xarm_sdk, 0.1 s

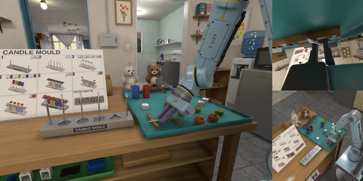R 359 139 27, 0 71 -71, -100 0 0, 14. Base. Camera -26 321 232, 94 -23 -25, -24 -97 -1
arm.set_servo_cartesian([358.7, 139.2, 26.5, 180.0, 45.1, -90.1])
arm.set_gripper_position(165)
base.move(0.0, 0.0, 0.0)

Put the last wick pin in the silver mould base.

arm.set_servo_cartesian([358.4, 138.8, 24.3, 180.1, 45.0, -90.0])
base.move(0.0, -0.2, 0.0)
